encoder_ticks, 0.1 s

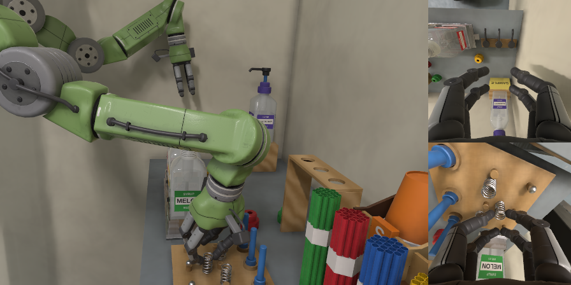R joints 20 0 34 50 157 117 -73, 459 -258 797, -8 33 -94, -97 -24 0, 16, tips 18 -15 146, 18 17 146, -18 8 145, -18 -8 145. L joints 17 -2 46 80 124 149 8, 527 313 1024, 21 -2 -98, 11 99 0, 36, tips 18 26 147, 18 -26 146, -18 -26 146, -18 26 146. Torso joints 804. Base. Camera 314 -778 1156, 27 92 -27, 96 -27 5
2274,2049,2429,2620,3839,3377,1219,16,18,-15,146,18,17,146,-18,8,145,-18,-8,145,2244,2030,2575,2955,3459,3747,2134,36,18,26,147,18,-26,146,-18,-26,146,-18,26,146,804,0,0,2048

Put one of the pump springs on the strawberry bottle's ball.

2272,2031,2459,2637,3818,3416,1207,0,18,-5,142,18,1,140,-18,-4,139,-18,5,139,2245,2029,2576,2956,3459,3748,2134,36,19,27,147,18,-27,147,-18,-27,147,-18,27,146,804,0,0,2048
